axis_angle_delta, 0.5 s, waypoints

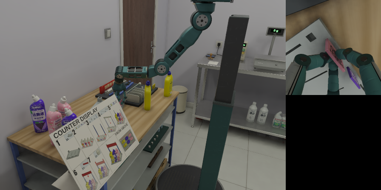R 545 103 56, -7 7 -100, -67 74 10, 0, tips 0 -7 150, 11 6 153, -5 3 151. Base. Camera -139 1268 718, 37 -84 -41, -91 -41 2

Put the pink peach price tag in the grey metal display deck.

position: 0.0 0.1 -1.2; rotation: -0.97 -0.23 0.00 1.6; gripper: 1.7; thumb: 0.0 1.6 -1.1; index: -2.8 -1.6 -2.0; middle: 2.3 -1.3 -2.0
base: 0.0 0.0 0.0
